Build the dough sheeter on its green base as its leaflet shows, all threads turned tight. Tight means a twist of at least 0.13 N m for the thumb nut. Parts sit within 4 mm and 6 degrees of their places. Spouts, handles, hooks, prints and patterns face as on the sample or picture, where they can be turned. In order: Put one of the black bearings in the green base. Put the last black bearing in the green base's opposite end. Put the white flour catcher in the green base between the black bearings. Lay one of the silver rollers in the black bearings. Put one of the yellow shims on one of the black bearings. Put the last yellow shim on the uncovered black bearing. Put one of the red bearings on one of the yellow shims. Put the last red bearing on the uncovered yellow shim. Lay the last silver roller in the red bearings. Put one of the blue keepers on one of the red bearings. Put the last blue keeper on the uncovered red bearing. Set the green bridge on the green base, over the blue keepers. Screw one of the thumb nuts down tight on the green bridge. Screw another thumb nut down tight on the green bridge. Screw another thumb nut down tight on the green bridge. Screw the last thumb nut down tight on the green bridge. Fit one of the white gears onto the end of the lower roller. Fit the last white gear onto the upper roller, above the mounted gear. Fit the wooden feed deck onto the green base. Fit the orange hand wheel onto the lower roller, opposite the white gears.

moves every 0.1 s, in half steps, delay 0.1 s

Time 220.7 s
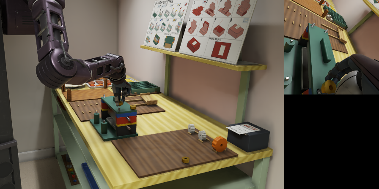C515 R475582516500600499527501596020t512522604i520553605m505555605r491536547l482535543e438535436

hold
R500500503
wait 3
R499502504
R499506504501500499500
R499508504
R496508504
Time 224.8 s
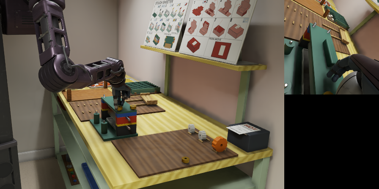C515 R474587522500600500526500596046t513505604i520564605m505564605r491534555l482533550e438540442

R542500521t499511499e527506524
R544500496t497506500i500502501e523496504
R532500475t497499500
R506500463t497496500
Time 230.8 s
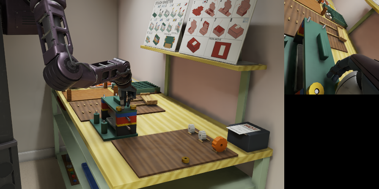C515 R480587519500600500526500596035t509516604i520563605m505564605r491534555l482533550e440538441

R475500507
R477500501t507504500
R481500494t506506500
R498506487
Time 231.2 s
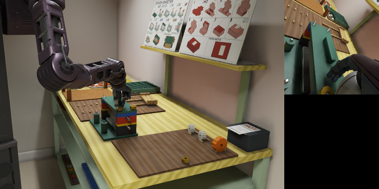C515 R475587519500600500526500596039t512512605i520563605m505564605r491534555l482533550e436538440

R513510485t500502500e500494494
R514508491t498500500e501498499
hold
Rt498499500
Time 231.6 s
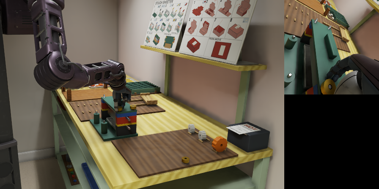C515 R476588516500600500526500596035t514516605i520563605m505564605r491534555l482533550e436537438

hold
Rt499505500i500495500m500495500
R500502503t500505500
R499502504500502500500t500505500i500494500m500495500
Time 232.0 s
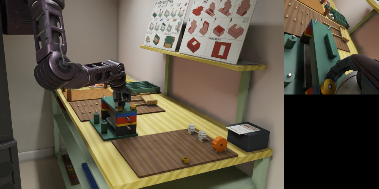C515 R475588516500600500526500596034t513516605i520562606m506563605r491534555l482533550e436537438

Rt500504500i500494500m500495500
R497500503500504500500t500499500i500494500m500495500
R499500501500516500500t500499500i500494500m500495500
R499500501500528500500t500502500i500498500m500499500
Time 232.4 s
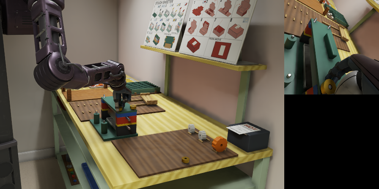C515 R476589516500600500528500596024t512520605i520555606m505557605r491534555l482533550e435538438

R497500500499536499500t501513497i499494498m500496498r500500499l500500499
R499500499499540499500t502523493i498490496m499491496r500500498l501500498
R499500501500542500500t503527490i498486494m499487494
R500500503500544500500r500500498l501501498
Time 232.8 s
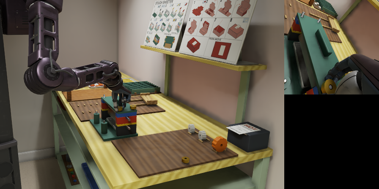C515 R475589516500600500550500586020t512522604i520554606m505556605r491534554l482533549e425543443

R500498503500548500500i498485495m500487495r500500498l501500498
R499498501499548499500t504525491r500500498e445522547
R499500501499546499500r500500498l500500498e464514535
R499500501500544500500t504522492i497487495m499488495r500500498l500500498e479508524
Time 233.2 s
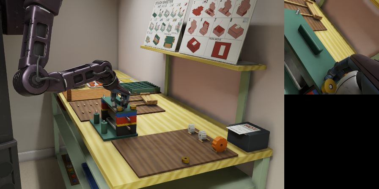C515 R475589516500600500576500564019t511523604i521553605m505555605r491534552l483533547e412548452

R499498501500528500500t504524491m499487494r500500498
Rt504522492m499488495r500501498l500500498
Rt504522493i497488496r500501498
hold
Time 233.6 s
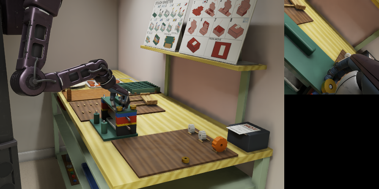C515 R475589516500600500588500547019t511523604i521553605m505555605r492534549l482533545e409549456

Rr500501498l500501499
hold
R499500501500502500500
R499500501500514500500e498502506
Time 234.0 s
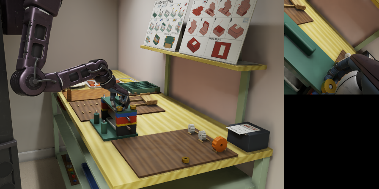C515 R475589516500600500588500547019t512523604i521553605m505555605r492535547l482534543e409549456

R499498501500528500500e497504513
R499498501500532500500e497504516
R499498501499528499500e498504514
R499498501499518499500t505524491i497486495r500501500l500501499
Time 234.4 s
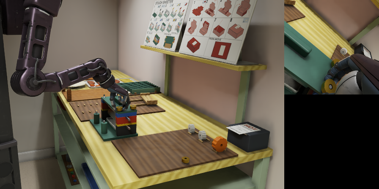C515 R475589516500600500594500533019t511523604i521553605m505555605r492535547l482534543e408550458

Rt506526490i496485494m500487494
hold
hold
R499498499500510500500e506500500
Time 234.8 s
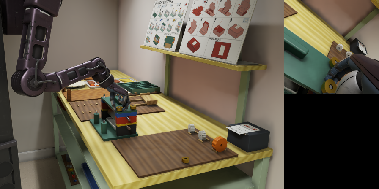C515 R475589516500600500597500525019t511523604i520554605m505555605r492536547l481535542e408551460

R499498499500522500500e506502505
R499498499500526500500
R499498499500522500500
R499498499500514500500
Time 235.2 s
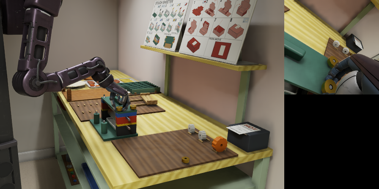C515 R476589516500600500599500514019t511523604i520554605m505555605r492536547l481535542e408551461

hold
hold
R499498499499510501500
R499498499499516501500
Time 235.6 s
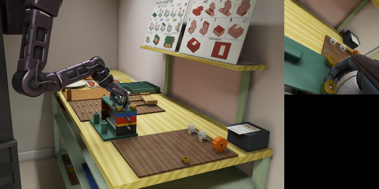C515 R476589516500600501600500508019t511523604i520554605m505555605r492536547l481535542e407552463

R499498499499512499500
hold
hold
Rt506520493i499489496m500490496
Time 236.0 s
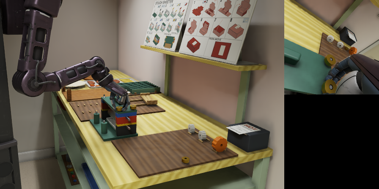C515 R476589516500600500600500501019t510523604i520554605m505555605r492536547l481535542e405552467

Rt502507499i500496499m500497499
R499498499500502500500t500499500i500501500m500501500
Rt500497500i499503500m500503500
Rt500495500i499505500m500505500
Rt501489500i500512500m500512500r500498502l501498502
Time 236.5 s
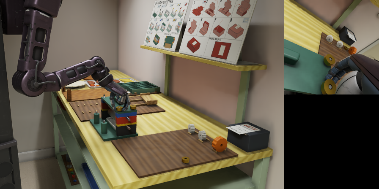C515 R476588516500600500600500500025t511520605i520557606m505557605r492536547l481535542e405552467

Rt501491500i500511500m500508500r500499503l501498504
Rt502495500i500507500r500498506l500499503
Rt501500500i500501500l500500505
Rr500500503
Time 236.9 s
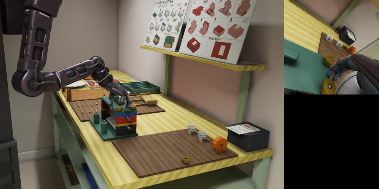C515 R476588516500600500600500500043t512511605i520567606m505566605r492534552l482533546e405552467

Rr500500502
Rr500500502
R499500501500496500500l500500501
R497500503500484500500
R497500503500468500500e528490450
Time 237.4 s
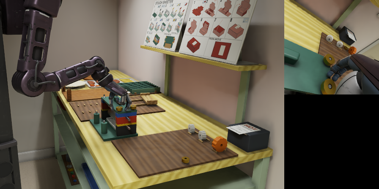C515 R475588516500600500600500501042t512512605i520566606m505566605r492534555l482533549e405552466

R499500501500458500500e548484430
R499500501500454500500
R499500501500454500500
R497498503500452500500
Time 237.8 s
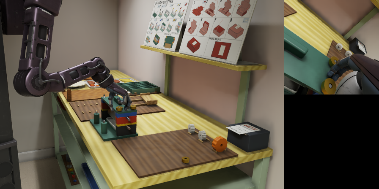C515 R475589516500600500596500528042t512512605i520566606m505566605r492534555l482533550e413549454

R497498503500452500500
R500500503500452500500
R501500501501454501500
R501500501501454501500
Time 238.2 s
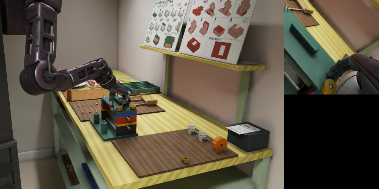C515 R475588516501600500580500560042t512512605i520566606m505566605r492534555l482533550e424543443

R499500501500456500500
R499500501500460500500
R499500501500466500500
R500500503500470500500
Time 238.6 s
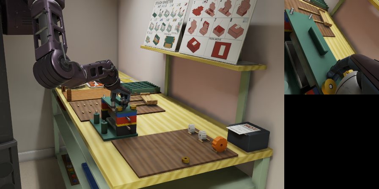C515 R475588516500600500557500582042t512512605i520566606m505566605r492534555l482533550e437535435

R500500503500472500500
R500500503500472500500
R499498501499474501500
R499498501499478501500
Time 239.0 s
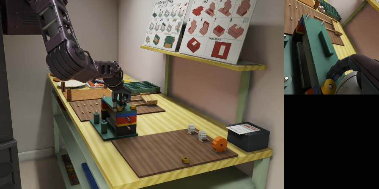C515 R475589516501600500538500592042t512512605i520566606m505566605r492534555l482533550e447528433

R499500501500486500500
R500500503500492500500
hold
hold
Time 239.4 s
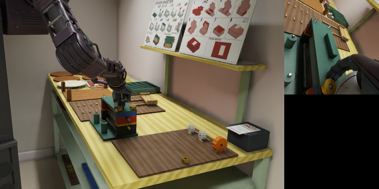C515 R475588516500600500527500596042t512512605i520566606m505566605r492534555l482533550e453524433

hold
R499500501t500505500i500495500m500495500
R499500501501500501500
Rt500505500i500494500m500495500
R499500501500502500500t500505500i500494500m500495500
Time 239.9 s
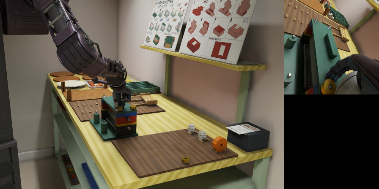C515 R475588516500600500527500596035t512515605i520563606m505563605r492534555l482533550e454523433

R499500501500514500500t500505500i500494500m500495500
R497500503500528500500t500505500i500494500m500495500
R497500503500532500500t500505500i500493500m500495500
R499500501499530499500t501500500i500498500m500495500
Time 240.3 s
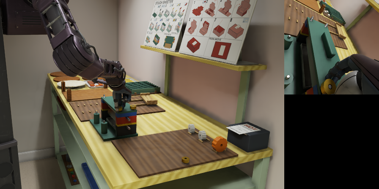C515 R475588516499600500536500593024t512520605i520556606m505557605r492534555l482533550e449527433

R499500501499528499500t502507499i499496499m500497499
R499500501500524500500t503517495i498491497m499493497r500500498l501500498
R500500500500520500500t503526490i498487495m499489494
R500500500499518499500t503527490i498487495m499487494r500500497
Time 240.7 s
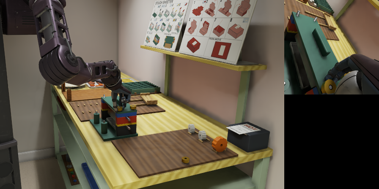C515 R475588516499600500554500584021t512522605i520554606m505556606r492534555l482533549e440533435

R501500501499518499500i498485495m500485494l500500498
R501500501500514500500i497486495r500500498
R501500499500508500500t505526490m499485494r500500498l500500498
Rr500500498l500500498
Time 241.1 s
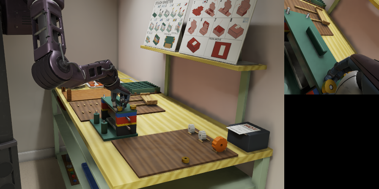C515 R475588516500600500564500577019t510523604i521552605m506556605r492534552l482533547e434537437

hold
Rt506526490r500500498l500501498
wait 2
R499500501500500500500t507526490r500501499l500501499
hold
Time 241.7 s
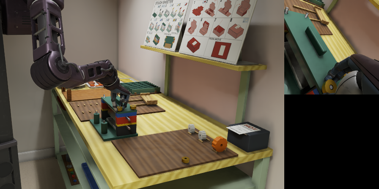C515 R475588516500600501565500576019t510523604i520553605m505556605r492534549l482534544e434537437

R500500500
Rr499501499
R499500501
hold
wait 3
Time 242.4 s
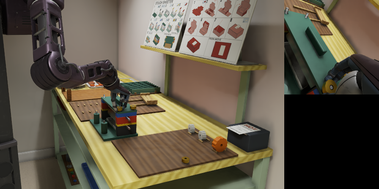C515 R475589516500600501565500576019t510523604i520553605m505556605r491535547l482535543e434537437

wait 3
Rt507522493i498489497m499487495
Rt503509498i499496499m500495498
Rt500499500i500501500m500501500
Rt500497500i500503500m500503500
Rt500495500i500505500m500505500
Rt502489499i500514499m500512499r500499503l500499503
Rt502491500m500508500
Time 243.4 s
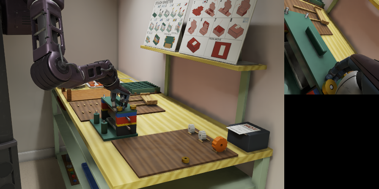C515 R475589516500600501565500576028t510519604i520557606m505561606r491535547l482535543e434537437

Rt502495500i500507500m500504500r500498504l501498503
Rr500499505l501499503
Rl501499503
Rr500501503
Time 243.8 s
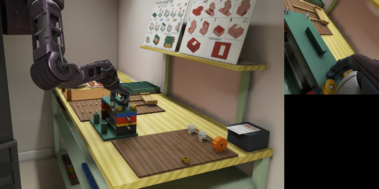C515 R475589516500600501565500576043t512512604i520567606m505567605r491533553l482533547e434537437

Rr500500501
R500500503500498500500r500500501l500500501
R500500503499486499500l500500501
R500498500499472499500
R501498499500468500500
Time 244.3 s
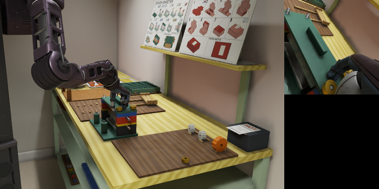C515 R475589516500600500562500579042t512512604i520567606m505567605r492534555l482533550e435536436

R501500499500470500500
R501500501500472500500
R499500504500472500500
R499500504500474500500
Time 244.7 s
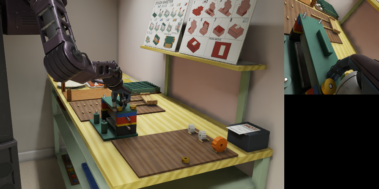C515 R475589516500600500543500590042t512512604i520567606m505567605r492534555l482533550e446529433

R499500501500476500500
R500498500500484500500
hold
hold
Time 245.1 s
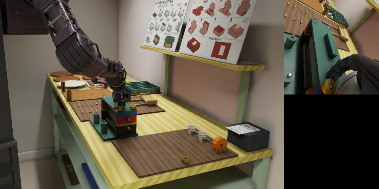C515 R475588516500600500527500596042t512512604i520567606m505567605r492534555l482533550e453523433

R497500503
Rt500505500i500495500m500495500
hold
R500500503499500501500t500505500i500494500m500495500
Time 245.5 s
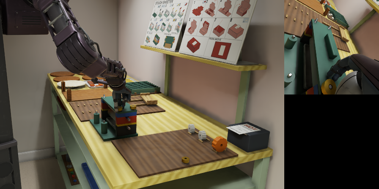C515 R475588516500600500527500596041t512513604i520566606m505566605r492534555l482533550e453523433

Rt500504500i500494500m500495500
R499500504500502500500t500504500i500494500m500495500
R497500503500514500500t500504500i500494500m500495500
R497500503500526500500t500504500i500494500m500495500
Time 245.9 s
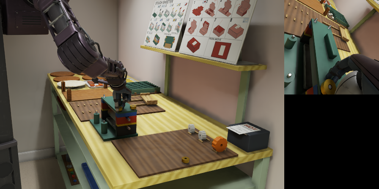C515 R475588516500600500527500596028t512518604i520558606m505559605r492534555l482533550e454524433

R499500501500532500500t500499500i500494500m500495500
R499500501500530500500t501499500i500499500m500495500
R499500501500526500500t502509498i499494498m500496498
R500500500500524500500t502520495i498490496m500492496r500500498l500500498
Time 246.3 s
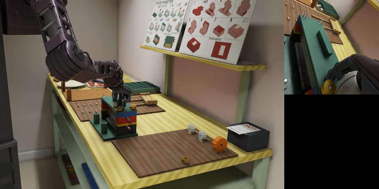C515 R475588517499600500546500589024t512518605i521554606m505555606r492534555l482533550e445530434

R499500499500522500500t503528490i497486494m499487493l501500498
R500500500499520499500t503523492i498488495m499488494r500500497
R500500500499516499500t503523492i498487495m499487494l501501498
R501498499500514500500t504524492m500486494r500500498
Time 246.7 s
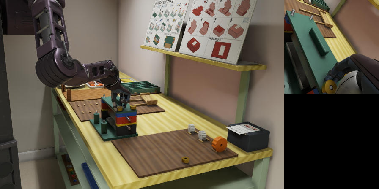C515 R475589517499600500560500580019t511522604i520552605m505555605r492534553l482533548e437535436

R501498499500510500500r500500498l500500498
Rt505524491r500500498l500500498
hold
Rt506524491r500500498l500500498
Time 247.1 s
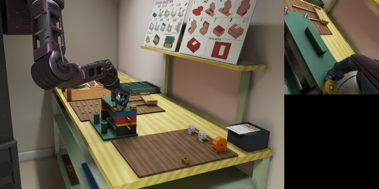C515 R475588517499600501566500575019t510523604i521552605m506556605r492534551l482533546e434537437

hold
hold
R500500500499508499500t506524491m499485493r500501498l500501499
R500500500499516499500
R500498500500518500500
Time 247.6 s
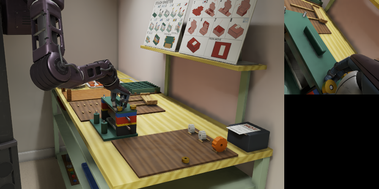C515 R475589517499600500568500573018t510523604i521552605m506556605r492534548l482534543e433538438

R500500500500514500500
R501500499500510500500t508524491m498484493r500501499l500501499
hold
hold
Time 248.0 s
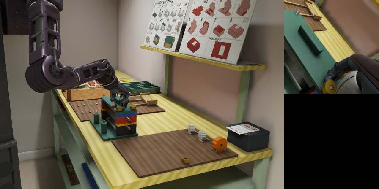C515 R475589517499600501575500567018t509523604i521551605m506556605r492535547l482535543e429540440

R500500500500500500500t510524491r499501500
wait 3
Rt509521493i497490497m499486495
Rt504509498i499496499m499494498
Rt500499500i500501500m500501500
R500500500t500497500i500503500m500503500
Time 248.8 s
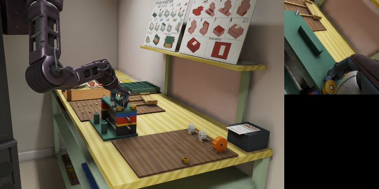C515 R475589517499600501574500567019t510522604i521552605m506557606r491536547l481535542e429540440

Rt500496500i500504500m500504500
Rt501489500i501513500m500510499r500499503l500499503
Rt502492500i500514499m500508499
Ri498509500m500504500r501498504l501498505
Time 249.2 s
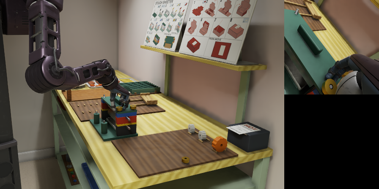C515 R475589516499600501575500566035t510515604i522561605m506565605r491535548l481535544e429540440

Rt502499500r500499504l501499502
Ri499499500r500499504l501498503
Ri500499500r500500504
R500488503499500499500r500500502l500500501
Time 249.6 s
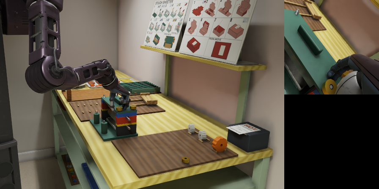C515 R475589516499600501575500566042t512512604i520567605m506566606r491533553l482532548e429540440

R501472501r500500501l500500501
R515462489499504499500r500500501
R531464474500508500500
R553486458500514500500l500501501
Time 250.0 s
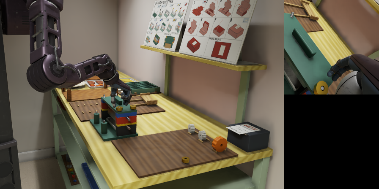C515 R477583515500600500576500565041t512512604i520566605m506566606r492533555l482532549e430539439

R570514445500520500500
R577532437500522500500
R577536437500522500500
R577534437499522499500
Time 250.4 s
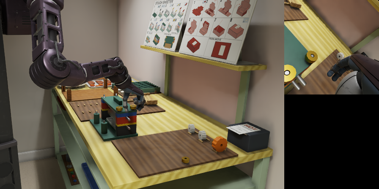C515 R492586502499600501584500554041t512512604i520566605m506566606r492534556l482533550e434535435

R577534437499522499500
R577534437500522500500
R578534438500522500500
R577534437499522499500
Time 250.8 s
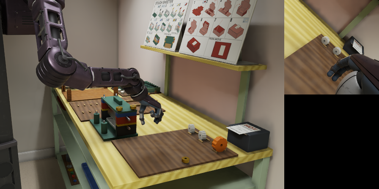C515 R509593489499600501592500540041t512512604i520566605m506566606r492534556l482533550e438534435

R578534436499524499500
R577532437499524499500
R576532439499522499500
R572536443499520499500
